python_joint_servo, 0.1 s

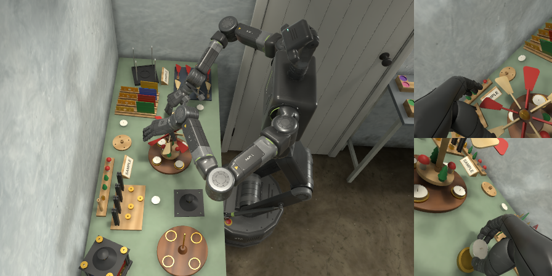R joints 75 37 -105 101 42 -41 52, 470 -79 58, 0 0 -100, 81 58 0, 32, tips 15 22 125, 24 69 125, 6 69 125, -10 41 58, -22 41 52. L joints 81 54 -81 116 53 -77 65, 485 204 235, 0 0 -100, -100 0 0, 96, tips 15 12 123, 21 -106 124, 4 -106 125, -13 -107 122, -28 -104 102. Torso joints 362. Base. Camera 287 1085 1521, 0 -58 -81, -98 -15 10
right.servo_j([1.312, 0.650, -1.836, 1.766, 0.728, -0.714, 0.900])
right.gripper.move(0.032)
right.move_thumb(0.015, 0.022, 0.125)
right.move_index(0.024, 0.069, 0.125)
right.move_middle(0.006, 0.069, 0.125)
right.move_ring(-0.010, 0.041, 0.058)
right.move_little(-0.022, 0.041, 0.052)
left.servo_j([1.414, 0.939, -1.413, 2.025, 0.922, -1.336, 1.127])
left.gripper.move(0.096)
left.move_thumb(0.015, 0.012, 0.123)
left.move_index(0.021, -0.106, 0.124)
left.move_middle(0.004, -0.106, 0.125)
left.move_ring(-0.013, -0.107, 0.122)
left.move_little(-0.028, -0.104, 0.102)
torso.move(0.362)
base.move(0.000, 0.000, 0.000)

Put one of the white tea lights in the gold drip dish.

right.servo_j([1.270, 0.684, -1.827, 1.802, 0.653, -0.737, 0.964])
right.gripper.move(0.018)
right.move_thumb(0.016, 0.030, 0.123)
right.move_index(0.023, 0.065, 0.125)
right.move_middle(0.006, 0.066, 0.124)
right.move_ring(-0.011, 0.042, 0.058)
right.move_little(-0.021, 0.041, 0.053)
left.servo_j([1.414, 0.937, -1.413, 2.021, 0.922, -1.335, 1.125])
